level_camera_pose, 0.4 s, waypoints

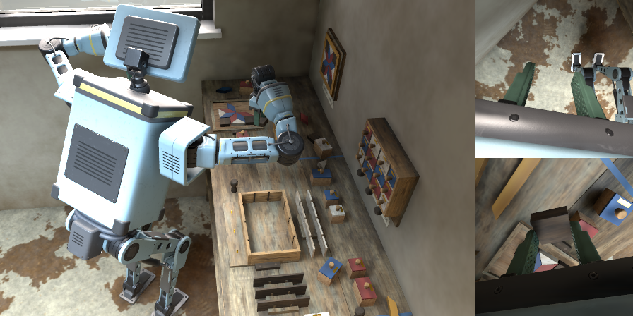R 113 1084 1417, 0 100 4, -51 3 -86, 43. L -444 1097 1704, 0 100 -1, 69 -1 -72, 49. Base. Camera 1211, 1 68 74, 100 -2 0
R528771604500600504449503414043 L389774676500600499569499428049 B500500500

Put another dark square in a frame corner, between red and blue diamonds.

R516771628500600500465500406035
